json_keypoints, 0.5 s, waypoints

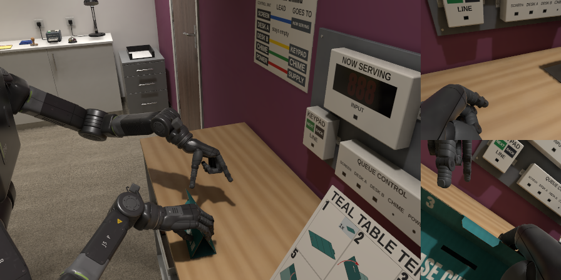R 492 -179 48, 41 3 -91, 91 -8 40, 33, tips 15 22 124, 21 70 125, 5 70 125, -12 70 122, -28 69 109. L 574 -65 121, -5 -57 -82, -100 8 1, 71, tips 15 12 123, 15 -104 124, 6 -43 74, -10 -40 67, -21 -39 60. Base. Camera 305 -856 695, 29 84 -46, 94 -34 -3
{"right": {"points": [443.4, -182.3, 157.8, 468.2, -176.5, 37.5, 516.6, -180.8, 59.0], "thumb": [15.3, 21.8, 124.0], "index": [21.1, 69.9, 124.9], "middle": [4.5, 70.1, 124.8], "ring": [-12.4, 69.6, 121.7], "little": [-28.0, 68.6, 109.4]}, "left": {"points": [580.6, 4.0, 219.1, 529.0, -61.1, 121.3, 619.5, -68.5, 120.7], "thumb": [15.2, 12.2, 123.0], "index": [15.2, -103.8, 124.4], "middle": [6.1, -43.5, 74.3], "ring": [-9.6, -40.0, 66.5], "little": [-20.9, -39.2, 59.8]}, "base": [0.0, 0.0, 0.000]}

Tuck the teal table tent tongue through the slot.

{"right": {"points": [443.5, -183.1, 156.3, 474.1, -177.1, 38.9, 509.1, -180.2, 54.1], "thumb": [15.9, 27.2, 123.4], "index": [21.0, 68.6, 125.0], "middle": [4.5, 68.8, 124.4], "ring": [-12.3, 68.2, 121.4], "little": [-28.0, 67.9, 109.3]}, "left": {"points": [573.3, -37.4, 210.6, 522.2, -102.6, 112.5, 612.8, -109.7, 112.2], "thumb": [15.0, 12.0, 123.1], "index": [14.9, -104.5, 124.2], "middle": [6.5, -44.0, 75.2], "ring": [-9.7, -40.0, 66.0], "little": [-20.3, -38.3, 60.5]}, "base": [0.1, 0.0, 0.000]}
